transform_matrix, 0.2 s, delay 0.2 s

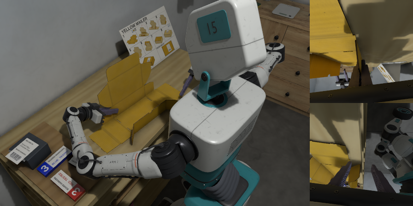R 351 -276 47, 1 71 -71, -100 2 1, 66. L 560 55 44, -5 -87 -50, 100 -1 -9, 3. Base. Camera -229 599 1025, 49 -52 -70, -73 -69 0
right matrix: -0.020 -1.000 0.013 0.351 -0.706 0.023 0.707 -0.276 -0.707 0.006 -0.707 0.047; gripper: 0.066
left matrix: -0.070 0.996 -0.051 0.560 0.499 -0.010 -0.866 0.055 -0.864 -0.086 -0.497 0.044; gripper: 0.003
base: 0.000 0.000 0.000

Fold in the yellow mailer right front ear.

right matrix: -0.008 -1.000 0.009 0.294 -0.731 0.012 0.683 -0.234 -0.683 -0.001 -0.731 0.033
left matrix: -0.069 0.996 -0.051 0.560 0.500 -0.010 -0.866 0.055 -0.863 -0.085 -0.498 0.038; gripper: 0.000
